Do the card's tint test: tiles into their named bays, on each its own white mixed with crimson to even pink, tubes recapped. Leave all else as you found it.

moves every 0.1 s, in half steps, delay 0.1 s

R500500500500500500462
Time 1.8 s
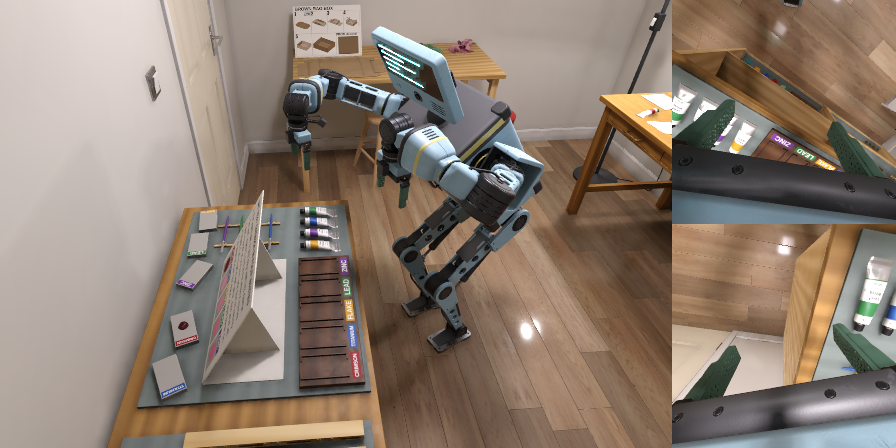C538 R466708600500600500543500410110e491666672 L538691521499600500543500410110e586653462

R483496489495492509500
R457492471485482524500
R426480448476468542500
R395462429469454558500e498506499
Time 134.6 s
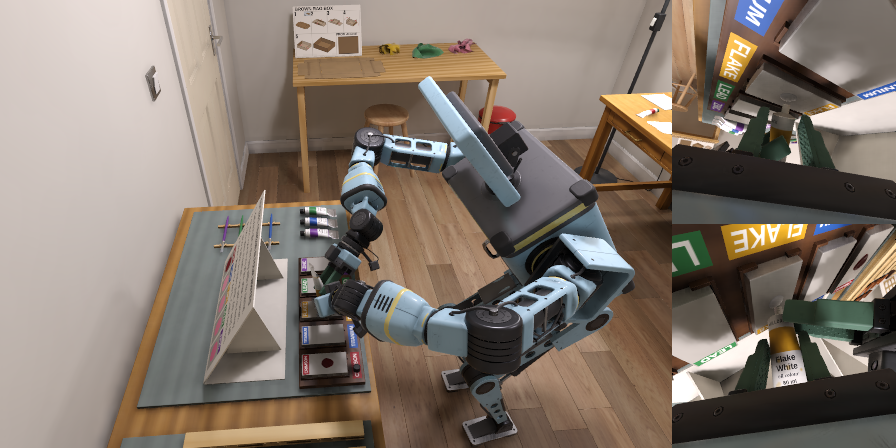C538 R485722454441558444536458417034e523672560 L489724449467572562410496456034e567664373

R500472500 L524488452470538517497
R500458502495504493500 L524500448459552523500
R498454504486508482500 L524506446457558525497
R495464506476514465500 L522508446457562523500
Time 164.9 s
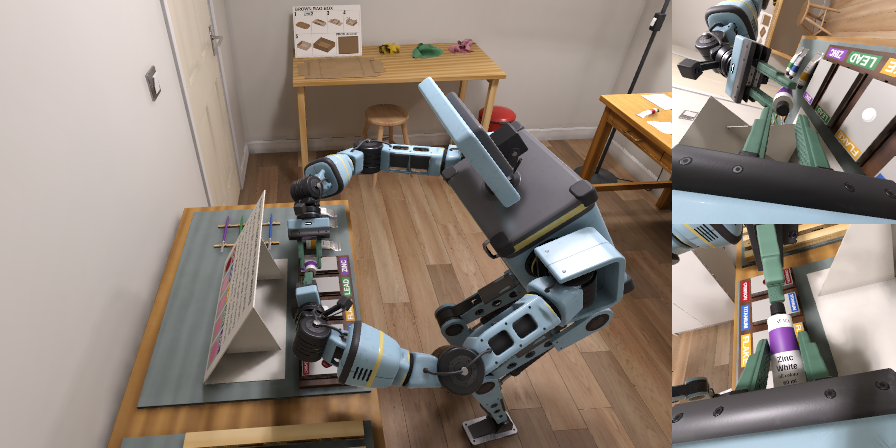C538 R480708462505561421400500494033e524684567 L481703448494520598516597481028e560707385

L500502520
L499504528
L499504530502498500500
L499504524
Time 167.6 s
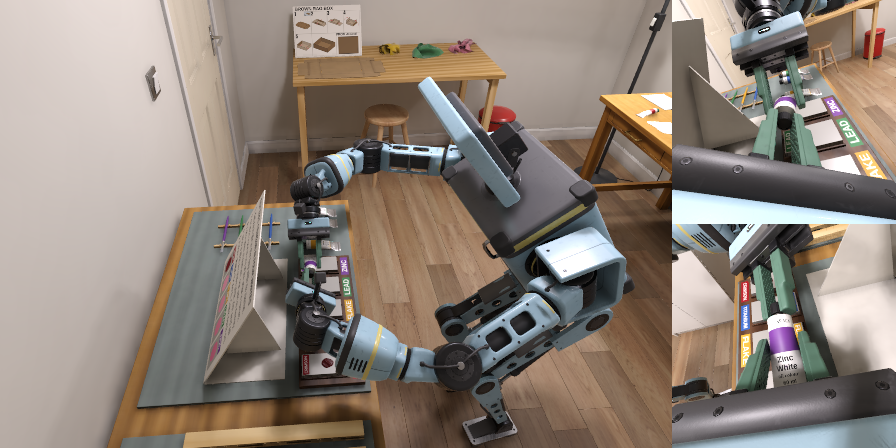C538 R480708463505561421400500494033e524684567 L481704456493520598592540498016e559706386

L500498500507476384497
L500500500507476386500
L500500500509476386500
L500500500509476386500
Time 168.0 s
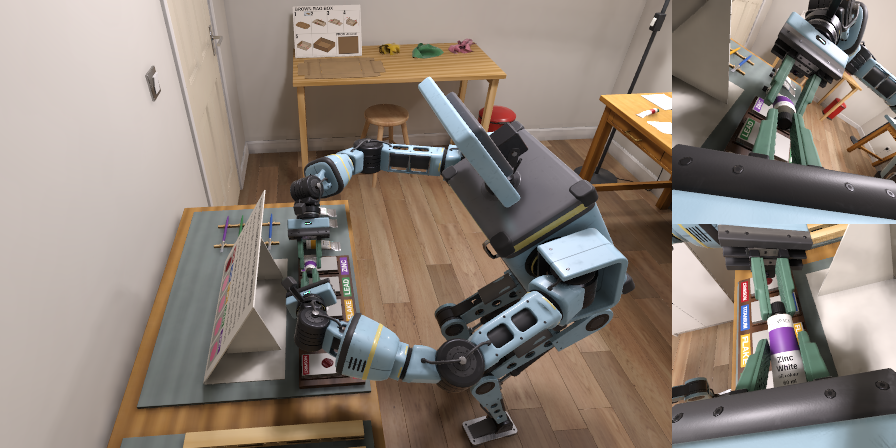C538 R480708463505561421400500494033e524684567 L481704456493520598589457515016e559701383

L498498500507476386500
L498498500507476386500
L498500498509476384500e503472492
L500500498509476386500
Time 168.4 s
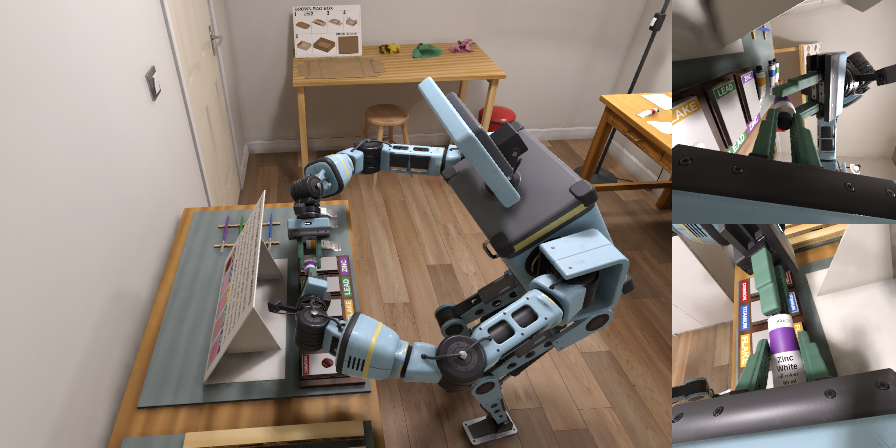C538 R480708463504561421400500494033e524684567 L481704456494520598511403520016e559696382

L500500500507476386500
L500500500507476386500
L498500500507476386500
L498500500507476386500
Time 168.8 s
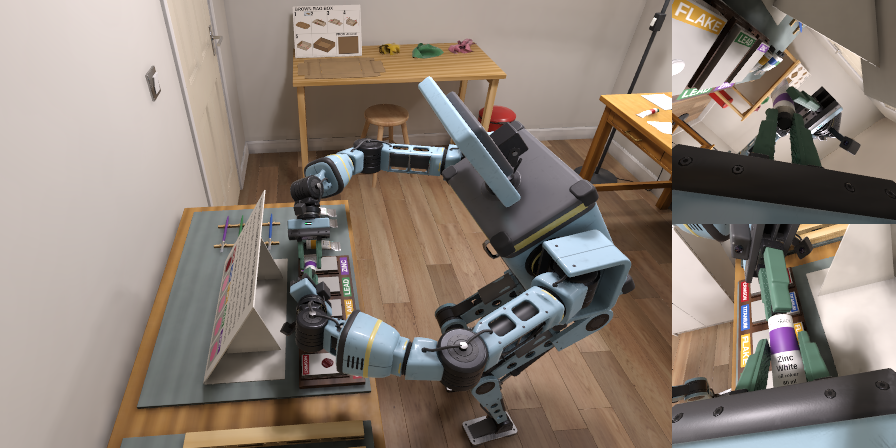C538 R480708462505561421400500494033e524684567 L481704456494520598439421512016e559692381

L500500500507476386500
L500500500509476386500
L500500500509476386500
L500500500507476386500
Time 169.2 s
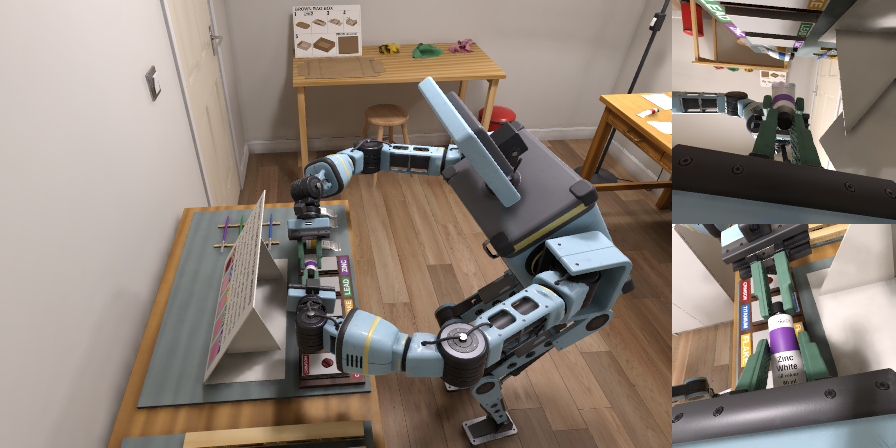C538 R480708462505561421400500494033e524684567 L481704455494519598400506492016e559687381

L500500500507476386500e498468502
L500500500507476386500
L500500500506478396500
L500500498506486434500
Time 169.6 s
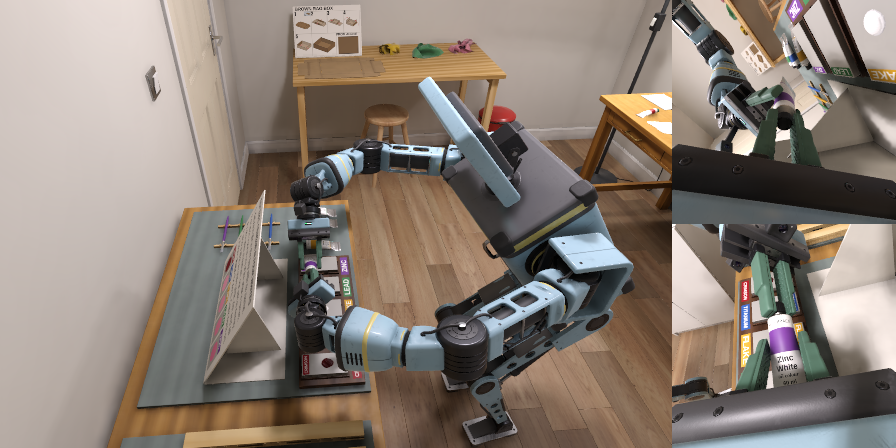C538 R480708462505561421400500494033e524684567 L481704455493520598441578480016e558681382

L500500498503496476507
L500500500500500496500
L500500500
hold
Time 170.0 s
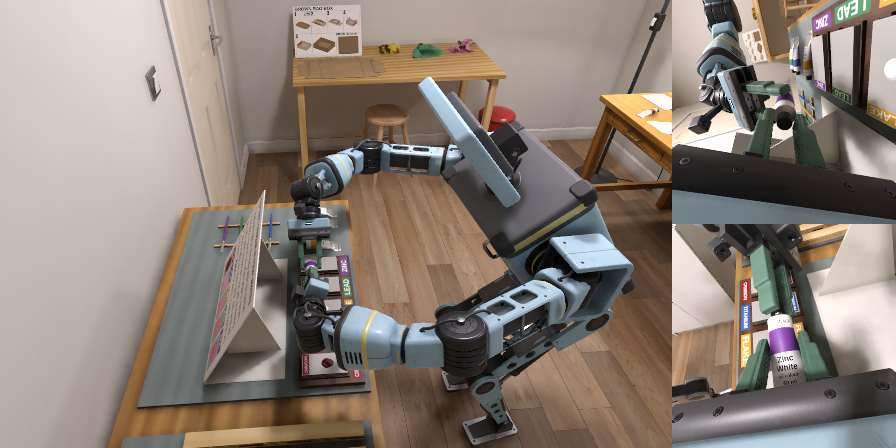C538 R480708462505561421400500494033e524684567 L481703455494519598459589480023e558680382

hold
hold
L500500500497510548500
L500500500493518596500
L500500500493522614500
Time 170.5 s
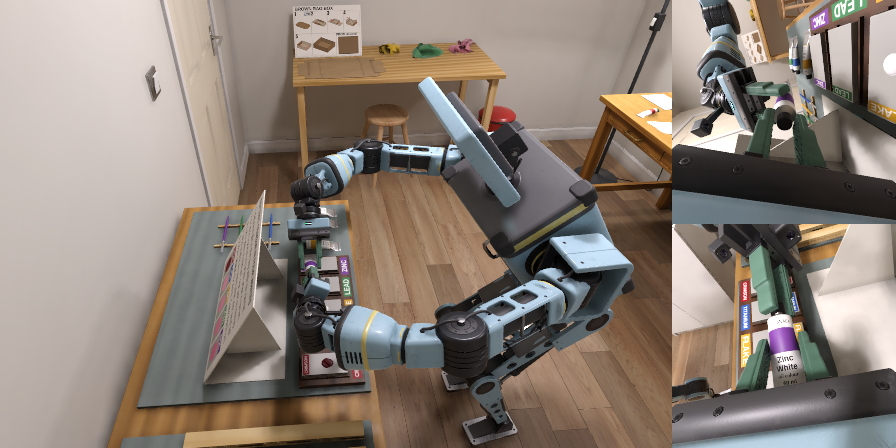C538 R480708462505561421400500494033e524684567 L481703455494519598447582480023e558681382

L500500500493524614500
L500500500493524616500
L500500500493524616500e504518498
L500500500491522616500
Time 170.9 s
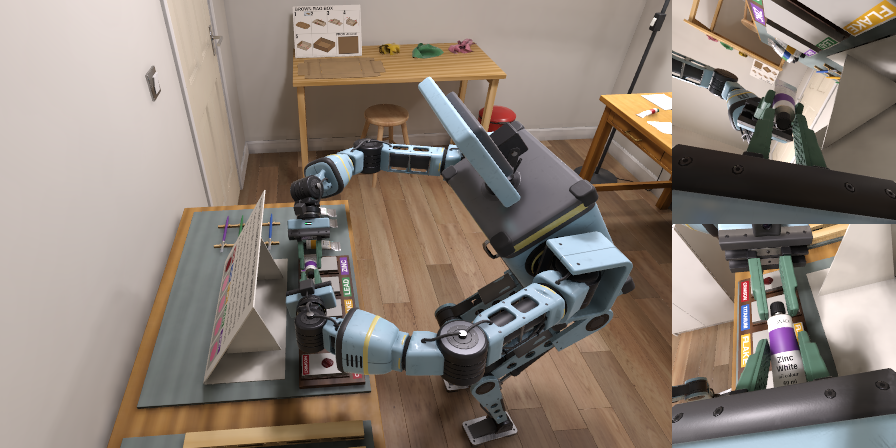C538 R480708462505561421400500494033e524684567 L481704455494519598401511491023e559687381

L500498500493522616500
L500500500493524614500
L498500500493524614500
L500500502493522614500
